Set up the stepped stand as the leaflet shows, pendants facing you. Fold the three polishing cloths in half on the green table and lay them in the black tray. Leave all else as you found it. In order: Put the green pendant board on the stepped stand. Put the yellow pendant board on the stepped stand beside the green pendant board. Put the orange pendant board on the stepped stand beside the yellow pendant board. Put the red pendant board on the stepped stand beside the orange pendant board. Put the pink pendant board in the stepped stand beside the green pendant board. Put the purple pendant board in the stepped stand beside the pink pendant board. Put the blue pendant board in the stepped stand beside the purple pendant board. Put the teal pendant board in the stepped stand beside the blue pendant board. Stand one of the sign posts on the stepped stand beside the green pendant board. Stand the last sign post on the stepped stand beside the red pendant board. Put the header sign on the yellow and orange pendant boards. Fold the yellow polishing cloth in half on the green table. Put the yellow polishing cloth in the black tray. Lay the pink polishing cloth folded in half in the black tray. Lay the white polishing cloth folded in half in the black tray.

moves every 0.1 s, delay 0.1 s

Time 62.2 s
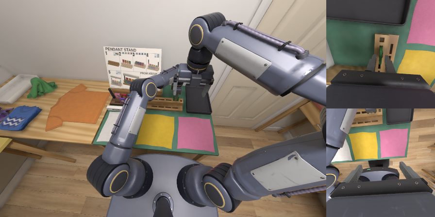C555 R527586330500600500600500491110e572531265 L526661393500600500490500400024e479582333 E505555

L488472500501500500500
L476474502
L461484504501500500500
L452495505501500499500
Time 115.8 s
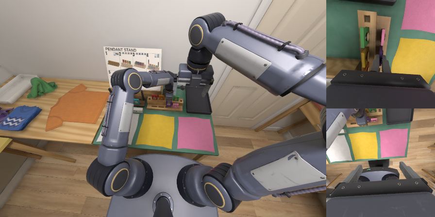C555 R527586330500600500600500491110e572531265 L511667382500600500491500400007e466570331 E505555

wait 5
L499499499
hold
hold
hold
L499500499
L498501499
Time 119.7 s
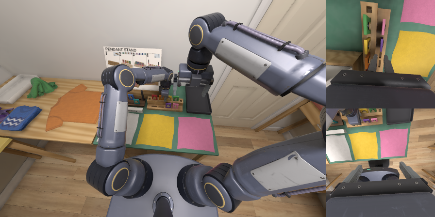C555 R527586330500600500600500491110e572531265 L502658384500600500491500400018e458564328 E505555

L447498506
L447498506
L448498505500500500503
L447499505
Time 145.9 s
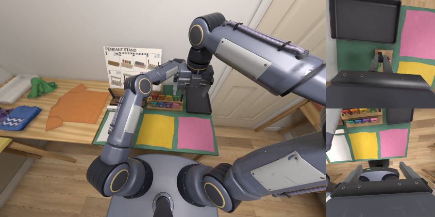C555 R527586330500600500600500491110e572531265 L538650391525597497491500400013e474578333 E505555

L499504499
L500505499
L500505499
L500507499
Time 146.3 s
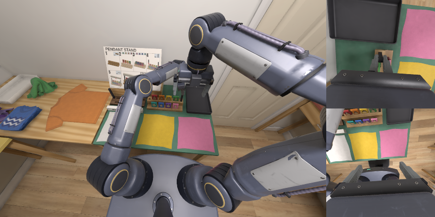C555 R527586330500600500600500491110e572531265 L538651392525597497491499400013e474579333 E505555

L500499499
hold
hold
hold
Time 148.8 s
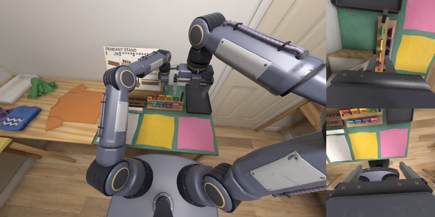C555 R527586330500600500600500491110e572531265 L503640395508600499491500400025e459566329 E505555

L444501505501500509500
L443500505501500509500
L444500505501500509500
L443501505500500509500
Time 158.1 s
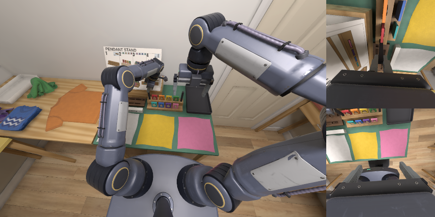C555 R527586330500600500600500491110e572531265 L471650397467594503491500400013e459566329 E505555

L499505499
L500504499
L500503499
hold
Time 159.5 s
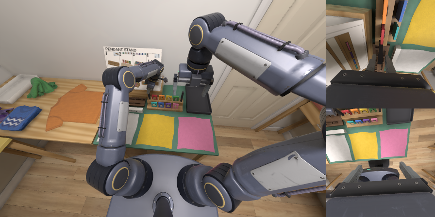C555 R527586330500600500600500491110e572531265 L471652397467594503491500400025e459567330 E505555

L499489499
L500481499
L498476498500500500503
L488478494500500497500
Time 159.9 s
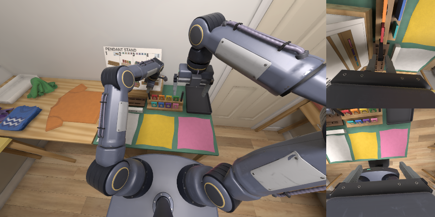C555 R527586330500600500600500491110e572531265 L471649397467594503491500400025e459565329 E505555

L475486489499500493508
L463498485499500490500
L458507483499500488504
L455512482499500487500
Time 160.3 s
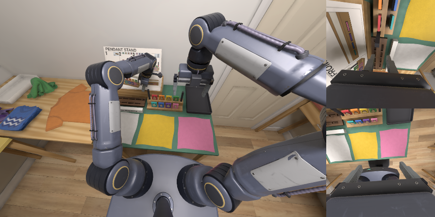C555 R527586330500600500600500491110e572531265 L462643394474597503491500400033e449558324 E505555

L455512482499500487505
L456514482499500487500
L457517482499500488500
L458522483499500492500
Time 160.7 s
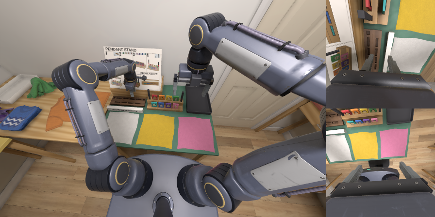C555 R527586330500600500600500491110e572531265 L444648387493600501491500400042e431555318 E505555

L461525484
L468527486
L475528489
L483528492
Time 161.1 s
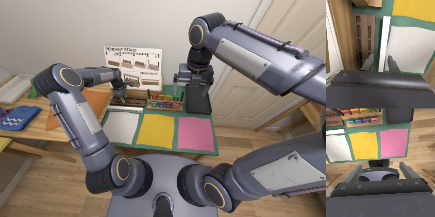C555 R528586330500600500600500491110e572531265 L429657381500600500491500400042e420557315 E505555

L489527495
L495525497
L498524498
L500519499
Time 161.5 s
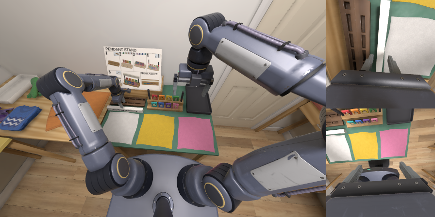C555 R528586330500600500600500491110e572531265 L422670379500600500491500400042e417562318 E505555

L500512500
L501505499
L501501499
hold
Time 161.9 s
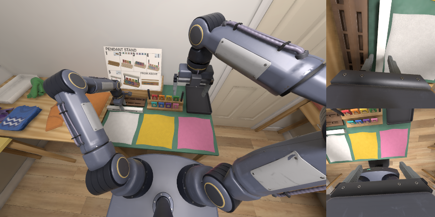C555 R528586330500600500600500491110e572531265 L422677379500600500491500400042e417565320 E505555

hold
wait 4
L501504499
L502509499
L501514499
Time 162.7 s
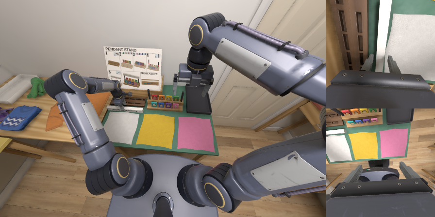C555 R528586330500600500600500491110e572531265 L422678379500600500491500400042e417566321 E505555

L501516499
L500515499
L500511499
L500506499
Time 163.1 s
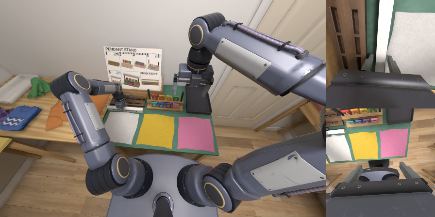C555 R528586330500600500600500491110e572531265 L422684379500600500491500400042e417569323 E505555

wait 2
L501498499500500500460
L501499499500500500460
L501499499500500500460
hold
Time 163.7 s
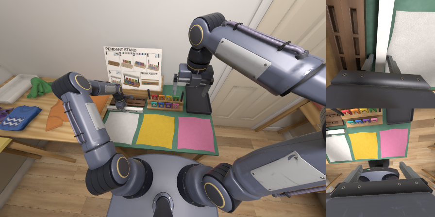C555 R528586330500600500600500491110e572531265 L422685379500600500491500400042e417570324 E505555

L500499499500500500471
hold
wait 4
L500494499
L500489499
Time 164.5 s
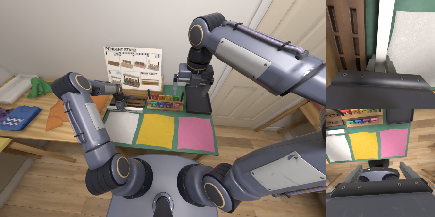C555 R528586330500600500600500491110e572531265 L422685379500600500491500400026e417571324 E505555

L501484500
L501481499
L504476499
L507471499
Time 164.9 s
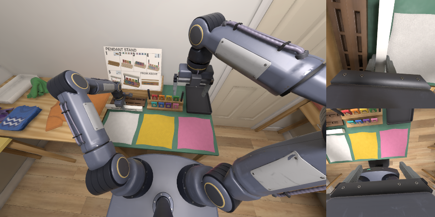C555 R528586330500600500600500491110e572531265 L422679379500600500491500400026e417567322 E505555

L510465499
L512461499
L519458499
L528459499
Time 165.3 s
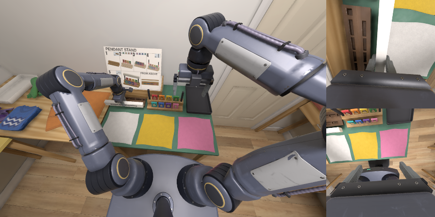C555 R528586330500600500600500491110e572531265 L426665379500600500491500400026e419560317 E505555

L538465499
L544474499
L549480499
L550482499
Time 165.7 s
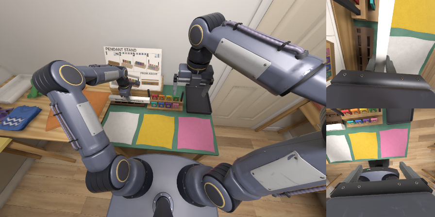C555 R528586330500600500600500491110e572531265 L442652379500600500491500400026e425553313 E505555

L549484499
L549484500
L549485499
L548485499
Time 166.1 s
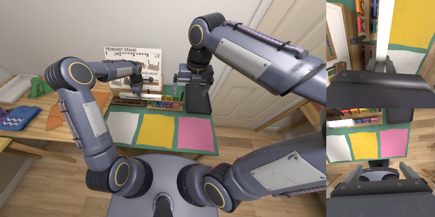C555 R527586330500600500600500491110e572531265 L463645379500600500491500400026e434551315 E505555

L550484500
L550484501
L548485506
L546488511
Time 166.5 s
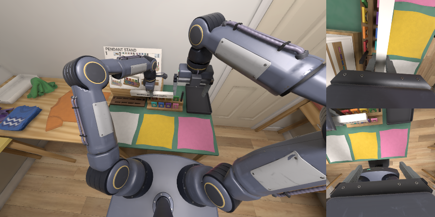C555 R527586330500600500600500491110e572531265 L483639379500600500491500400026e444551317 E505555

L542491518
L535494524
L525497525
L518500523
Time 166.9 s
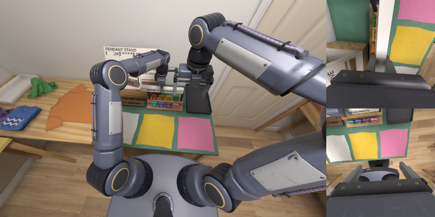C555 R527586330500600500600500491110e572531265 L500636388500600499491499400026e456557323 E505555

L512505516
L507509510
L503510504
L500509501
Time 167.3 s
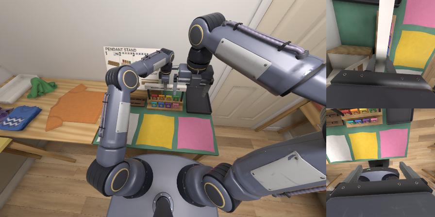C555 R527586330500600500600500491110e572531265 L504638394500600500491500400026e463565328 E505555

L499505499
hold
L500499499
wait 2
L500501499
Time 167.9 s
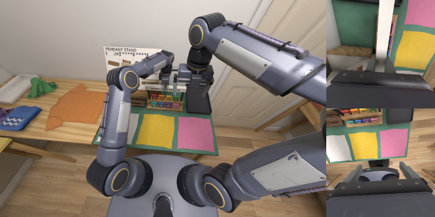C555 R527586330500600500600500491110e572531265 L505641394500600500491500400026e463567329 E505555

L500503500
L500504500
L499503500
L499503499
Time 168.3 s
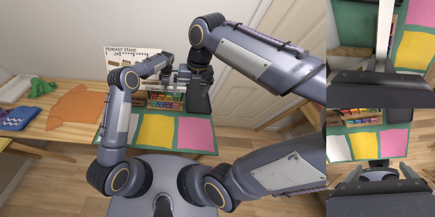C555 R527586330500600500600500491110e572531265 L505643395500600500491500400026e464567330 E505555

L500504498
L500504498
L500503499
L499503499
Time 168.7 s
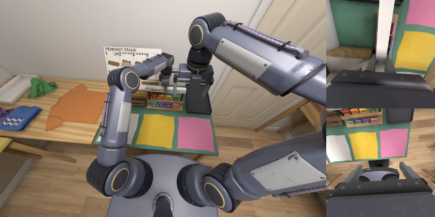C555 R527586330500600500600500491110e572531265 L505645394500600500491500400026e464568330 E505555

L500503499
L500503499
L500503499
L499504499
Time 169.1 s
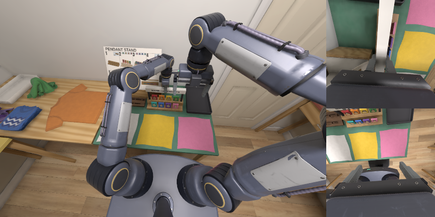C555 R527586330500600500600500491110e572531265 L505646394500600500491500400026e464568330 E505555

L499504499
L499503499
L500503499
L500505499
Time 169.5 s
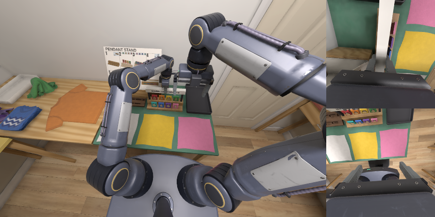C555 R527586330500600500600500491110e572531265 L505647395500600500491500400026e464569331 E505555

L500499499
hold
hold
hold
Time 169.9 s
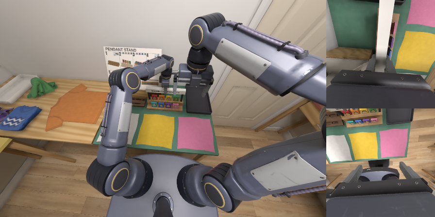C555 R527587330500600500600500491110e572531265 L505647395500600500491500400026e464569331 E505555

hold
hold
L499499499500500500518
hold
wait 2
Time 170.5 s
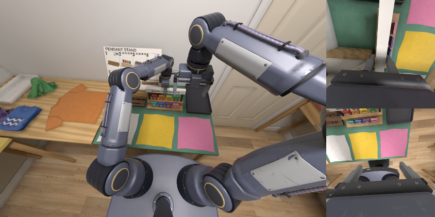C555 R527586330500600500600500491110e572531265 L505647395500600500491500400041e464569331 E505555

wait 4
L499500498
hold
hold
hold
R500502499500498500500 L500496499
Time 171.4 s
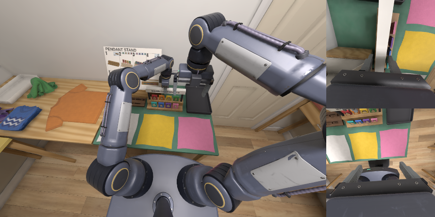C555 R527586330500600500600500491110e572531265 L505648394500600500491500400044e463569331 E505555

R500506499500496500496 L500491499
R499510499500494500500 L500485499
R499514499500491500492 L500481499
R499519499501488500500 L499477498
